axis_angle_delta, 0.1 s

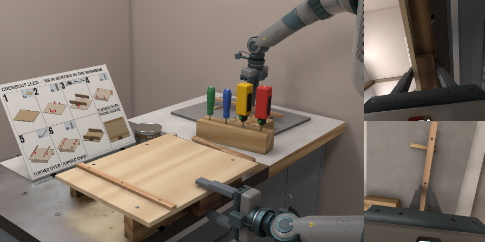R 387 -853 50, 8 -6 -99, -55 -84 0, 17. L 464 -29 43, 85 -53 0, 0 0 -100, 70. Base. Camera 310 1064 624, 18 -93 -32, -98 -19 1

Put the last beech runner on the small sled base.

right position: 0.1 0.2 3.0; rotation: 0.90 -0.44 -0.03 0.2; gripper: 0.0
left position: 0.0 0.0 0.0; rotation: -1.00 0.07 0.03 0.1
base: 0.0 0.0 0.0
